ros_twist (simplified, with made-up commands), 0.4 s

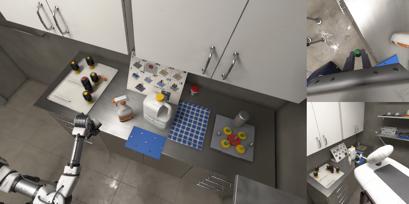R 712 -81 108, 12 9 -99, 97 19 14, 21. Base. Camera 695 -600 1124, 36 39 -85, 77 -64 3

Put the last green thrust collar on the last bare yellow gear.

twist: {linear: {x: -0.002, y: -0.028, z: 0.006}, angular: {x: 0.00, y: 0.00, z: 0.00}}
gripper: {position: 0.010}
cmd_vel: {linear: {x: 0.000, y: 0.000}, angular: {z: 0.000}}
